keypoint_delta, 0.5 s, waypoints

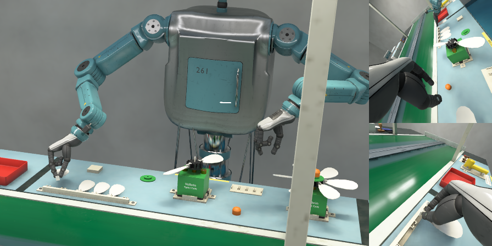R -385 750 1700, 1 91 -42, -100 5 7, 0, tips 15 40 124, 16 55 126, 6 44 69. L 285 607 1617, 0 100 -1, 97 0 25, 16, tips 15 -25 124, 16 -68 125, 7 -44 74. Base. Camera 810, 1 31 95, 100 -5 0

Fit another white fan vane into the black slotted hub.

R574457479544508545550508523t501505498i501495499m500500500 L500500500496500499505500501t500500500i500500500m500500500 B500500500
